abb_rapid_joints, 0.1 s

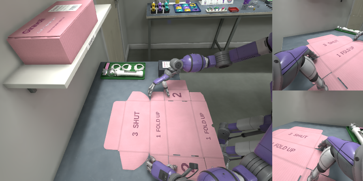R joints 71 7 -45 64 59 -52 11, 587 94 824, -23 49 -84, 89 45 2, 96, tips 15 -13 123, 21 106 124, 4 107 126, -13 102 123. L joints 27 31 44 82 67 -84 -19, 414 473 824, 10 -53 -84, -99 -16 -2, 96, tips 15 13 123, 21 -101 126, 4 -106 125, -11 -102 123. Torso joints 427. Base. Camera 374 705 1552, 37 -58 -73, -88 -48 -6
T_ROB_R: MoveAbsJ [70.5,7.2,-44.8,63.8,59.4,-51.7,10.8], vmax, fine, tool0;
T_ROB_R: g_MoveTo 96.0;
T_ROB_R: Set_thumb [14.8,-12.6,122.8];
T_ROB_R: Set_index [20.9,105.7,123.7];
T_ROB_R: Set_middle [4.0,106.5,125.6];
T_ROB_R: Set_ring [-12.6,101.8,122.5];
T_ROB_L: MoveAbsJ [26.6,30.9,44.2,82.4,66.8,-84.2,-19.5], vmax, fine, tool0;
T_ROB_L: g_MoveTo 96.0;
T_ROB_L: Set_thumb [15.1,12.5,122.9];
T_ROB_L: Set_index [20.5,-101.4,125.6];
T_ROB_L: Set_middle [4.0,-106.0,125.0];
T_ROB_L: Set_ring [-11.3,-101.8,122.7];
Set_torso [427.4];
Set_base [0.0,0.0,0.0];

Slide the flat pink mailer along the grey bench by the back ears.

T_ROB_R: MoveAbsJ [70.9,6.6,-45.0,62.2,60.0,-52.3,10.3], vmax, fine, tool0;
T_ROB_R: Set_thumb [14.9,-12.7,123.4];
T_ROB_R: Set_index [21.7,105.8,124.1];
T_ROB_R: Set_middle [4.0,106.9,125.1];
T_ROB_R: Set_ring [-14.6,101.5,123.5];
T_ROB_L: MoveAbsJ [27.0,31.1,43.6,81.4,66.5,-84.5,-19.1], vmax, fine, tool0;
T_ROB_L: Set_thumb [15.2,12.7,122.9];
T_ROB_L: Set_index [20.7,-105.1,123.9];
T_ROB_L: Set_middle [4.0,-106.1,124.9];
T_ROB_L: Set_ring [-14.9,-101.1,123.7];
